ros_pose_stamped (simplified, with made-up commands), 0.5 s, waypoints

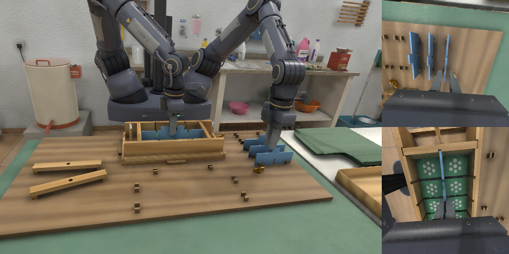R 401 8 86, 0 0 -100, 100 1 0, 3. L 532 303 98, 0 0 -100, 100 0 0, 17. Base. Camera 1114 -108 452, -87 22 -43, 21 98 7
right_pose: {position: {x: 0.4007, y: 0.0083, z: 0.0864}, orientation: {x: -0.705, y: -0.709, z: 0.001, w: 0.000}}
right_gripper: {position: 0.0033}
left_pose: {position: {x: 0.5322, y: 0.3029, z: 0.0978}, orientation: {x: -0.707, y: -0.707, z: 0.001, w: 0.001}}
left_gripper: {position: 0.0171}
base: {forward: 0.0000, left: 0.0000, turn_left: 0.000}

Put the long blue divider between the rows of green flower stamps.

right_pose: {position: {x: 0.4006, y: 0.0087, z: 0.0861}, orientation: {x: -0.705, y: -0.709, z: -0.001, w: 0.002}}
right_gripper: {position: 0.0000}
left_pose: {position: {x: 0.5319, y: 0.3027, z: 0.0610}, orientation: {x: -0.705, y: -0.709, z: 0.001, w: 0.001}}
base: {forward: 0.0000, left: 0.0001, turn_left: 0.000}
